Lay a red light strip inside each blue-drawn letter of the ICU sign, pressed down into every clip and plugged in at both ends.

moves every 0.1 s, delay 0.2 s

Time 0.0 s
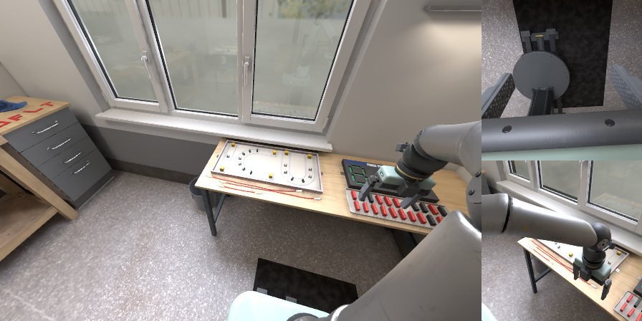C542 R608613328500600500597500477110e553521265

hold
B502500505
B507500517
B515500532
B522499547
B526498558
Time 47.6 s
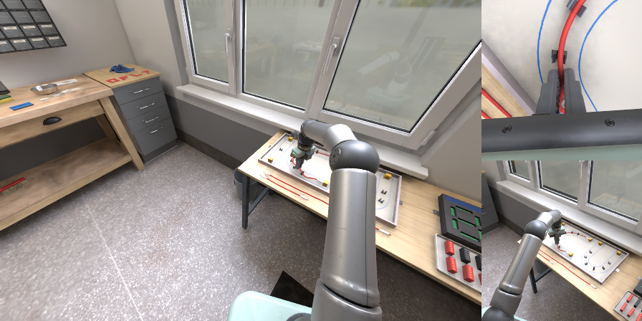C542 R572655410500600499588500547005e564566326

R500504500500501500510
hold
hold
hold
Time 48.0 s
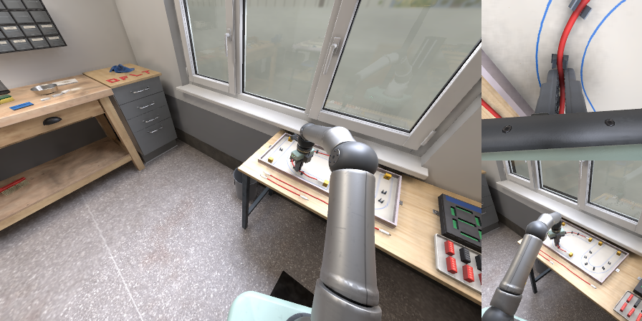C542 R572659410500600499588500548016e565567326

R500498500
R500488500
R501477499500499500528
R507472492500494500500
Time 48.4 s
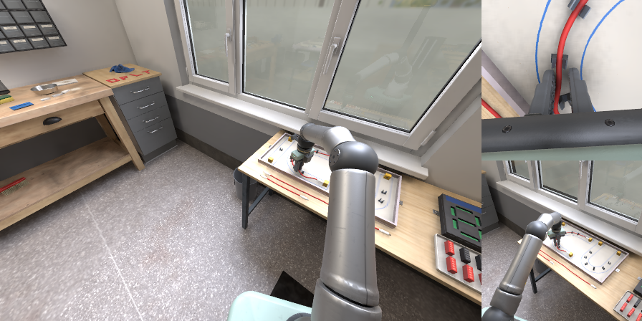C542 R572658410500600499588500548015e565567326

R514473485501488500500
R518484481501484500500
R518495481500484500500
R511501489500491500500
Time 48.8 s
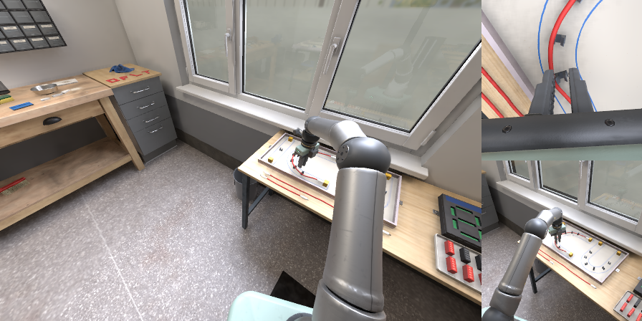C542 R575647406500600500583500556015e566560321

R504500496500497500500
hold
hold
hold
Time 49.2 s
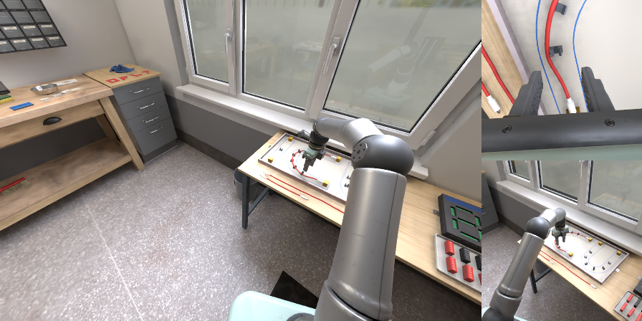C542 R580646401500600500573500568043e570556317

hold
R492500507500513500500
R484500514500527500500e490508511
R479501518500535501500
R479501519500538501500
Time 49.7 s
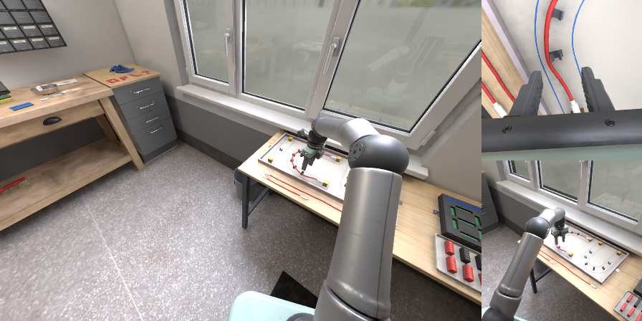C542 R578646403500600500582500557043e568557318

R480501517500532500500
R486500512500523500500
R493500506500512500500
hold
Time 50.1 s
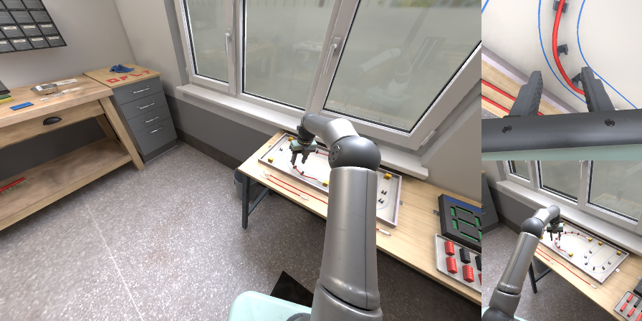C542 R569646411500600500599500510043e562562324

R500499500
hold
R500501500500498500471
R501505497500488500500
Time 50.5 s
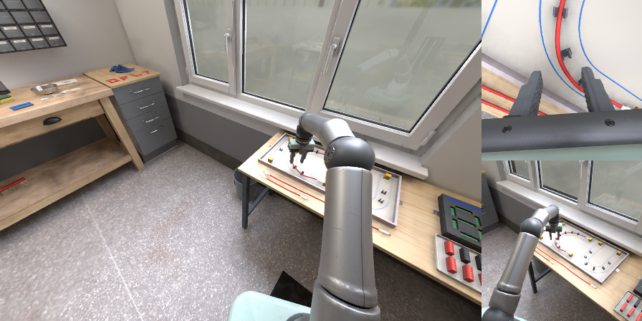C542 R568646412500600500600500503043e560563325

R503510495500478500500
R504511494500475500500
R502512495500477500500
R501515497500486500500
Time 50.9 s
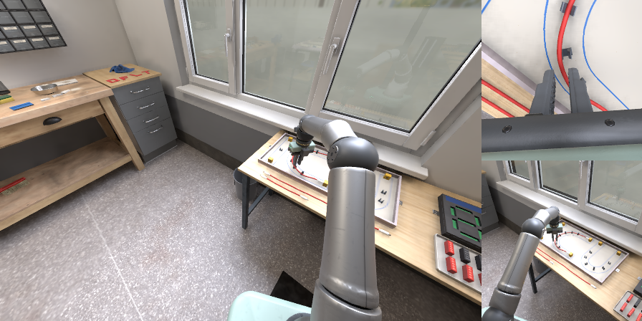C542 R569649410500600500597500526014e561563325

R501518499
R501513499
R500504500500500500492
R500500500
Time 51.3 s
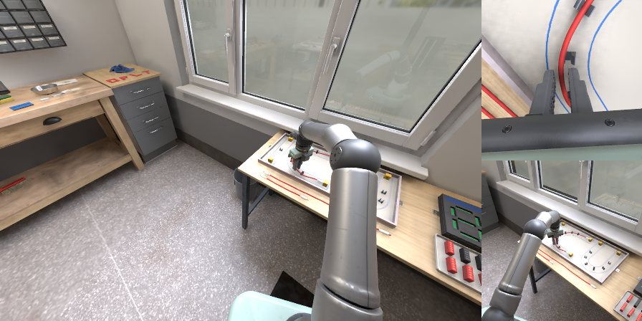C542 R570656409500600500591500542014e564564325

hold
hold
R500499500500500500497
R500496500
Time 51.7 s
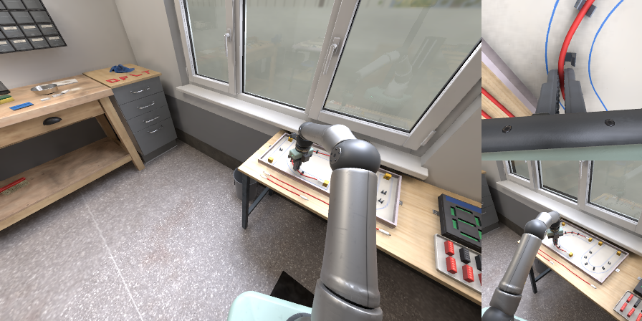C542 R570656409500600500591500542006e564565325

R501493500
R505494501497497498507
R509499502495493497500
R507503501496494498500
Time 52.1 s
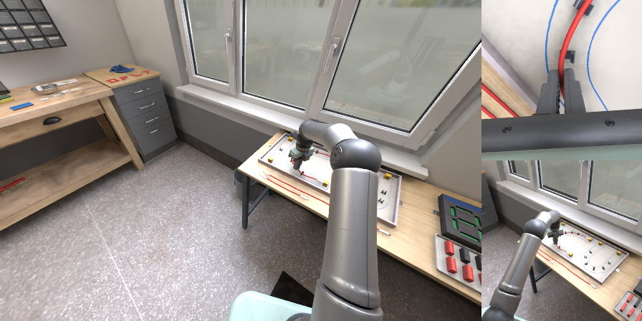C542 R570654409500600499590500543005e564564325

R503505499
R500509499500499500500
R500512499
R499508499500506500500
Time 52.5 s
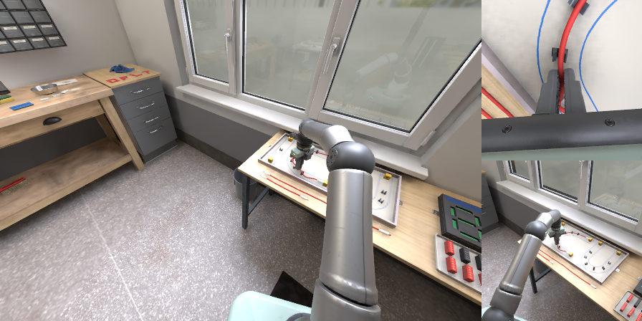C542 R573656409503600495587500549005e564568327

R498503500500514500500
R497501500500517500500
R497500499500517500500
R497500499500517500500
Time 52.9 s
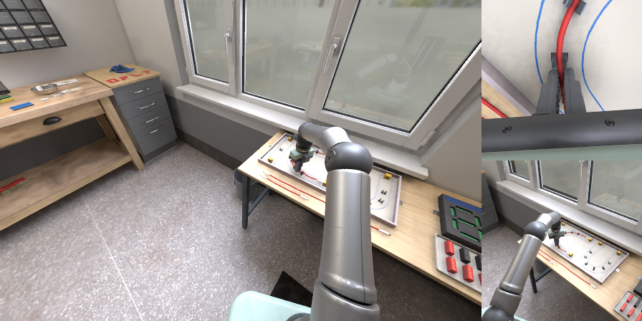C542 R572659409502600494593500537005e563569328

R497500500500517500500
R497500500500517500500
R497500499500515500500
R498500500500509500500
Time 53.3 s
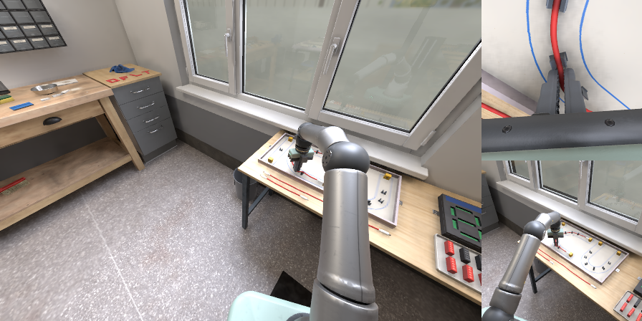C542 R571659409501600494599500511006e561569328

R499500500500503500510
R499500500500501500507
hold
hold
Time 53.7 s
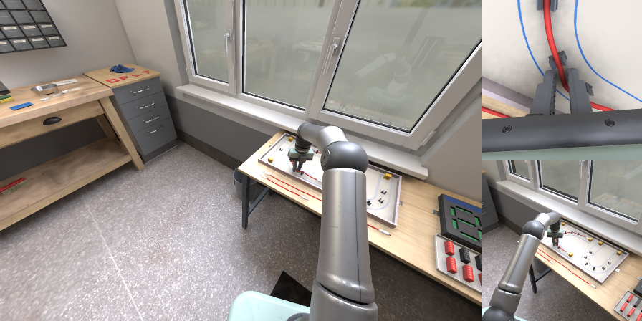C542 R570659409500600494600500500016e560568328

R500498500
R500488500
R501477499500497501531
R507473495501486501500
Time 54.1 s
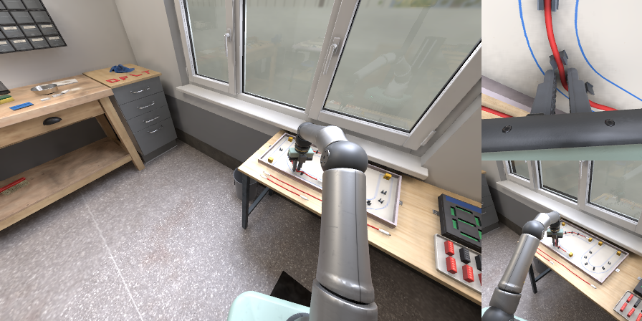C542 R570658409500600494600500499013e560568328

R513477491502474501500
R518484488503465501500
R520492487503461501500
R517498488502466501500
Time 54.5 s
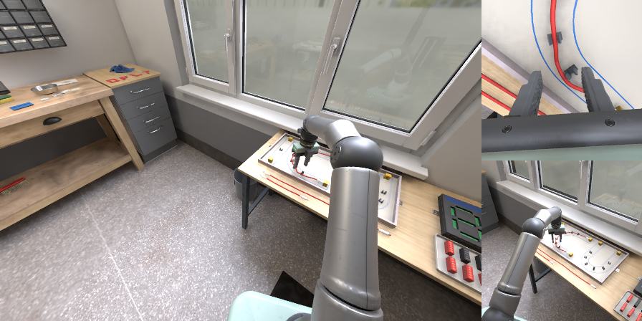C542 R574647406500600496596501527044e563562324

R511501491502475501500
R506501495501487500500
hold
R500501500500500500500
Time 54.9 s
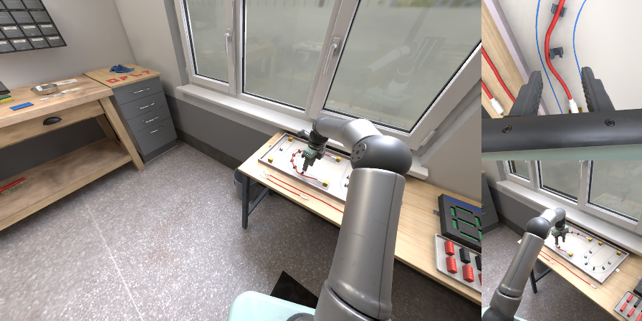C542 R580646401500600500574500567044e570557317

R500500500
R499502499500500500476
R494511494500496500500
R491520489500492500500
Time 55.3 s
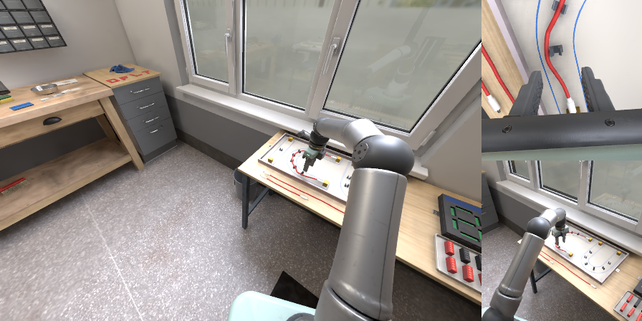C542 R580646401500600500574500568044e570556317

R493520492500494500500
R498516497
R500514500
R500512500
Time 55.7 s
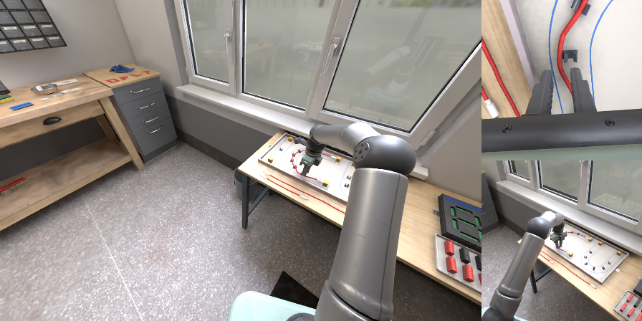C542 R578654398500600500568500573020e570556316

R500507500
R500501500500500500487
hold
hold
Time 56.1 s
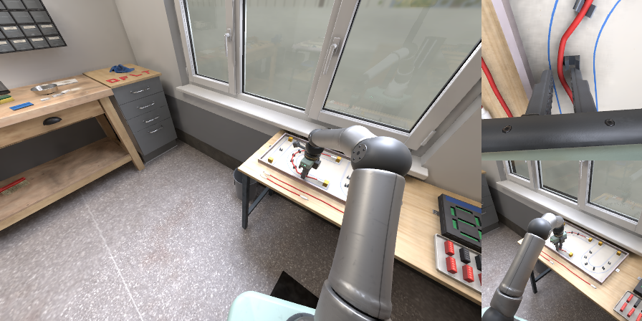C542 R578658398500600500568500573020e571558318

R500500500
R500499500
R500493500500500500497
R501488501500499500500
R506491504500495500500
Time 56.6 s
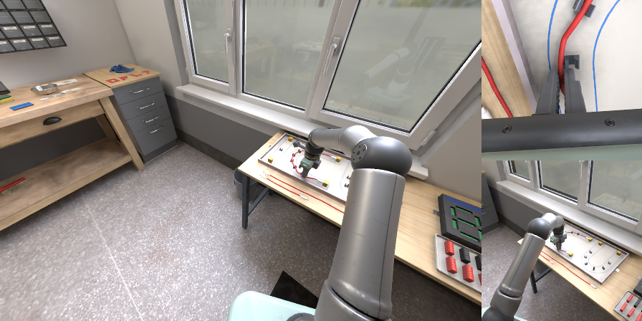C542 R578657398500600500568500573005e571558318

R511498507499492499507
R509503505499494499500
R504506501
R501510499
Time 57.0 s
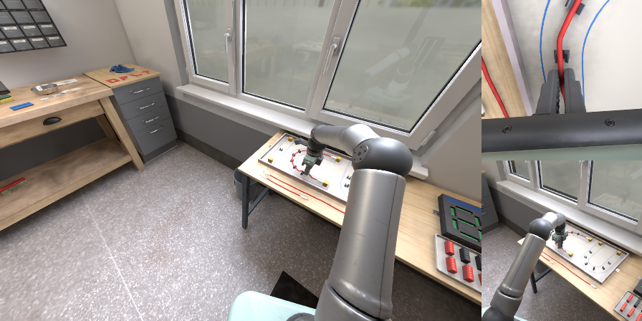C542 R581654400501600499562500578005e572558318

R501512499500501500500
R500509498499506500500
R500505498499512499500
R499501498500515499500
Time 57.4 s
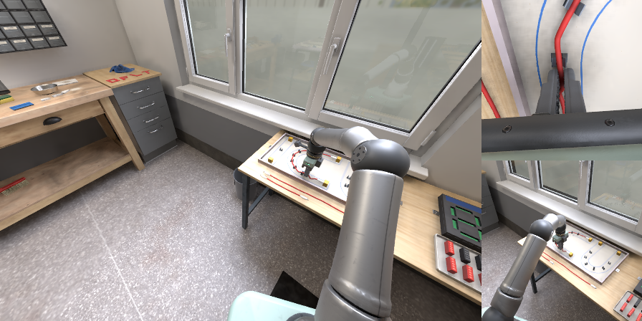C542 R581658400501600499563500578005e572560319

R498500498500515500500
R498500498500514500500
R497500498500514500500
R497500498500514500500
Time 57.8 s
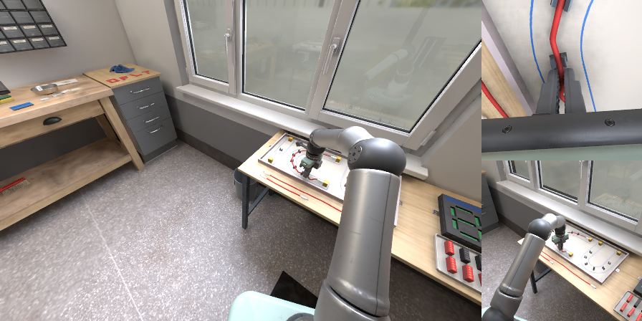C542 R580659399501600499578500562005e570560319

R498500499500513500500
R499500499500508500500
R499500499500503500510
R500500500500500500508
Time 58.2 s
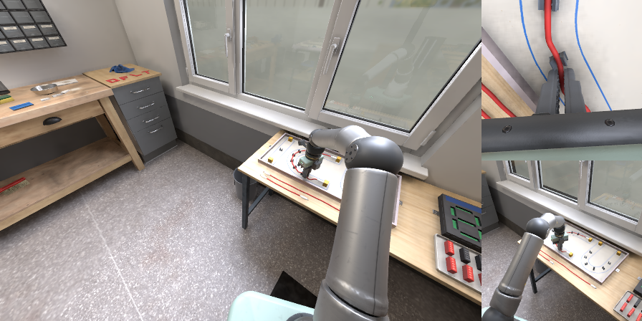C542 R579659398501600499589500546005e568559319

R500500500
hold
R500498500
R500488500
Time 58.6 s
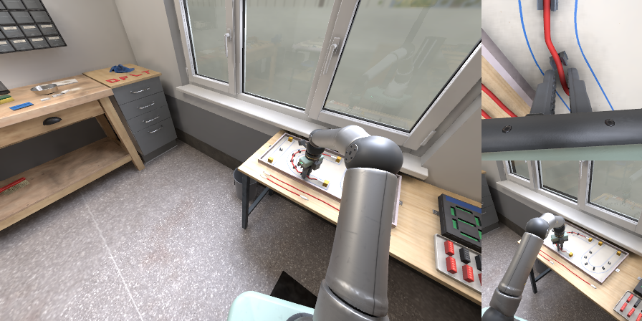C542 R579659398501600499589500545013e568559319

R500479500500503500511
R499483502500516500500
R497493505500530500500
R496497507501541500500
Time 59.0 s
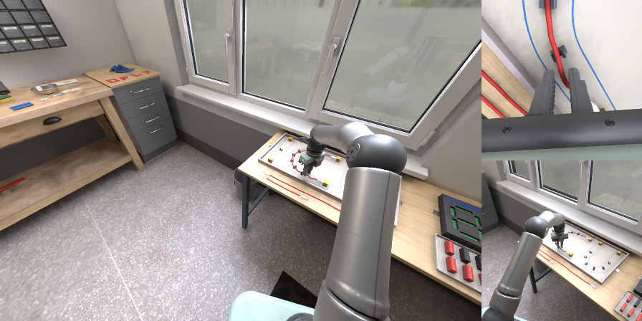C542 R579653398501600499592500540025e567557318

R496496506501547500500
R497496506501549500500e489501504
R497497507500548500500e490503505
R497498505500539500500
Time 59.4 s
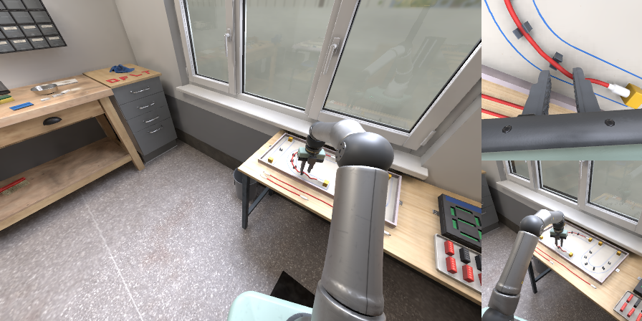C542 R578651401500600500597500477024e562556320

R497498504501528500500
R499499502501515500500
R500500501500505500500
hold
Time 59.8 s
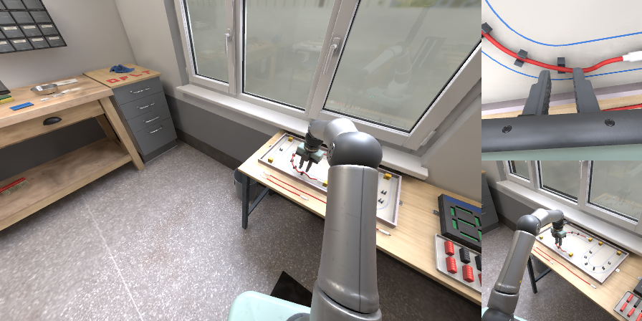C542 R577650403500600500572500431024e558557321

hold
R500508500500499500490
R500515500
R500518499
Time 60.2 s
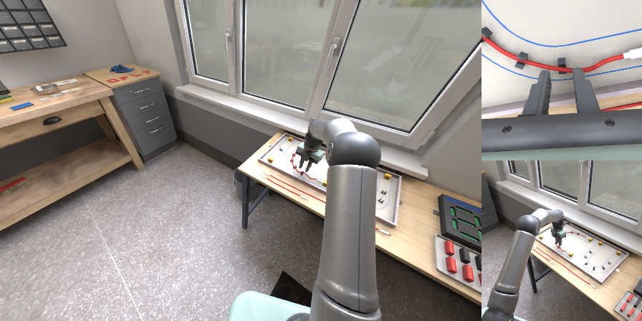C542 R577650403500600500571500430024e558557322

R500515499
R500510500
R500502500
R500489500
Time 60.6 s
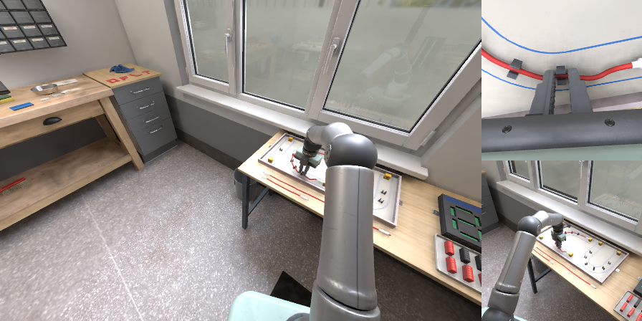C542 R577658403500600500571500430014e558560323

R499480502500503500500
R492483513500516500500
R485494524500529500500
R484500526500531500500
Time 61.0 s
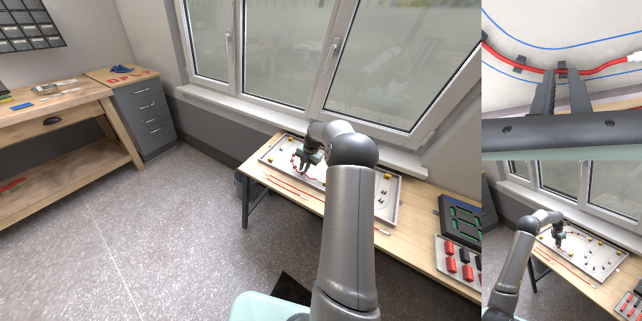C542 R576652404500600500567500426014e558558323

R488501521500526500500
R493506512500514500500
R497512504500504500500
R500514500
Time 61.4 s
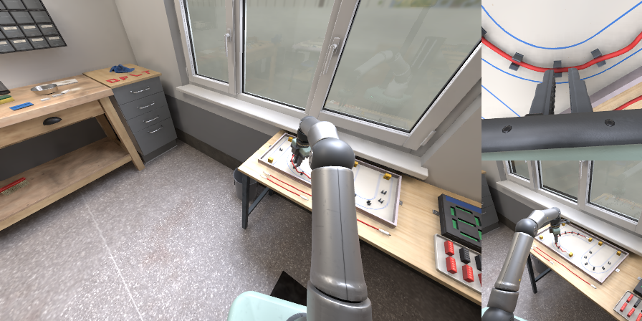C542 R570652414500600500532500405014e552567329

R500513500
R500508500
hold
hold
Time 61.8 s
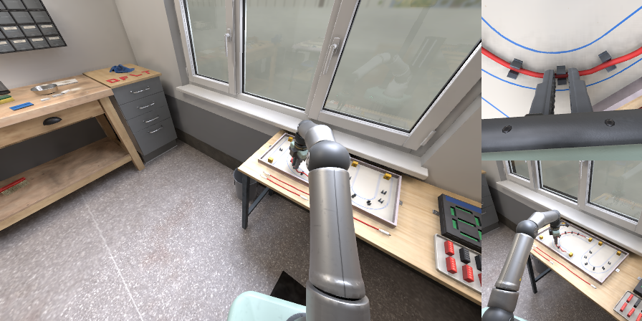C542 R570658414500600500531500405014e552570331

R500490500
R502479498500498500500
R508483487500484500500
R515494476500471500500
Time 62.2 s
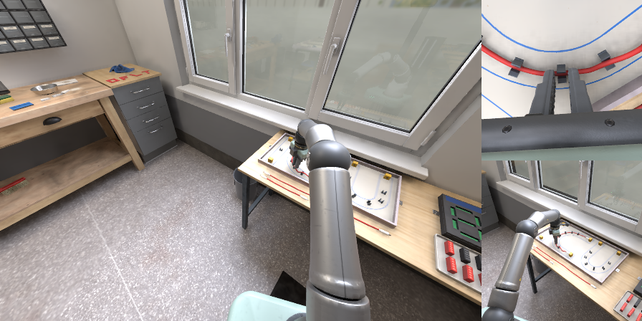C542 R570654414500600500531500405014e552569330

R516499475500469500500
R512500479500474500500
R507506488500485500500
R502512496
